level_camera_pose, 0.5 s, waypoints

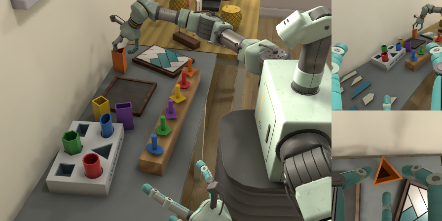R -209 812 1439, -45 86 26, 67 13 73, 61, tips 0 -38 146, 34 19 146, -33 19 146. L 10 641 500, -59 14 79, 72 -35 60, 142, tips 0 82 147, 71 -41 147, -71 -41 147. Base. Camera 943, -1 64 77, 100 2 0
R448703610455586526567513573061t500500500i500500500m500500500 L503660375441514579572465560142t500500500i500500500m500500500 B500500500

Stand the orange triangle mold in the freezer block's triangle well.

R446712611455586526567513573060i501500500
